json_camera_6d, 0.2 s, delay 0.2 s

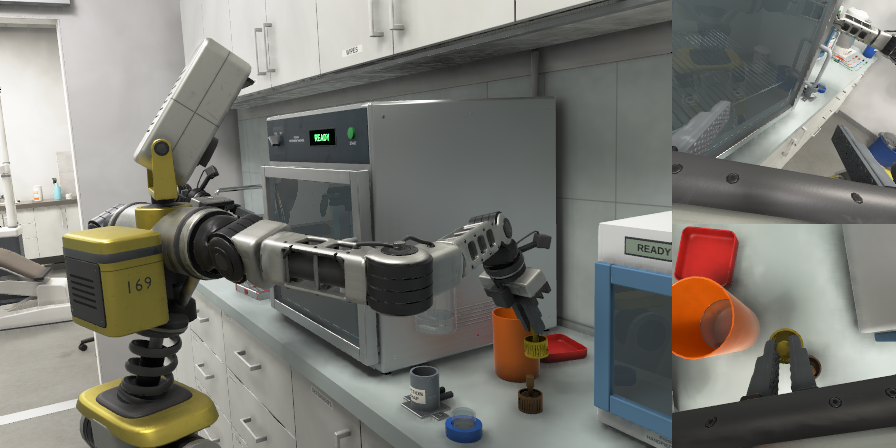R 358 183 1082, 47 81 34, 52 6 -85, 12. L -221 -5 1417, 86 34 -39, -45 11 -89, 110. Base. Camera 499, -6 -99 -15
{"right": {"position": [0.358, 0.183, 1.082], "rotation": [0.715, -0.579, 0.392, 0.517, 0.060, -0.854], "gripper": 0.012}, "left": {"position": [-0.221, -0.005, 1.417], "rotation": [0.258, -0.934, -0.247, -0.448, 0.110, -0.887], "gripper": 0.110}, "base": [0.000, 0.000, 0.000]}

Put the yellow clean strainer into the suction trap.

{"right": {"position": [0.278, 0.185, 1.075], "rotation": [0.578, -0.579, 0.575, 0.718, 0.026, -0.696], "gripper": 0.000}, "left": {"position": [-0.221, -0.005, 1.417], "rotation": [0.258, -0.934, -0.247, -0.448, 0.111, -0.887], "gripper": 0.110}, "base": [0.000, 0.000, 0.000]}
